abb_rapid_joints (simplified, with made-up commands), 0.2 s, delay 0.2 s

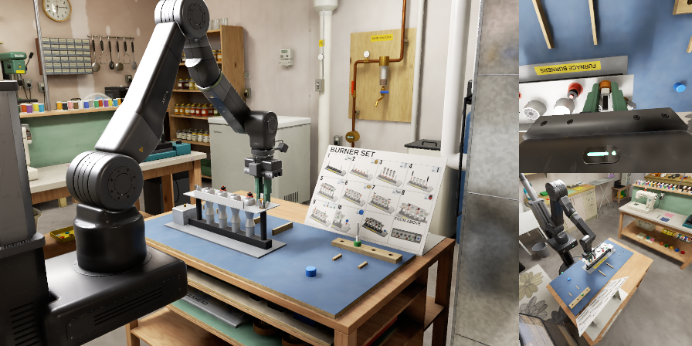R joints -8 43 89 0 48 7, 558 6 156, 0 0 -100, 2 -100 0, 19. Torso joints 479. Base. Camera -365 -853 524, 71 67 -22, 68 -73 -2
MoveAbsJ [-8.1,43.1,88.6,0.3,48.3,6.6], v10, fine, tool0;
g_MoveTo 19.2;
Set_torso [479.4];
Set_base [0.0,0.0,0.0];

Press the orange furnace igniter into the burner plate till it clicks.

MoveAbsJ [-8.1,44.8,88.9,0.2,46.4,7.1], v40, fine, tool0;
g_MoveTo 9.5;
Set_torso [478.4];
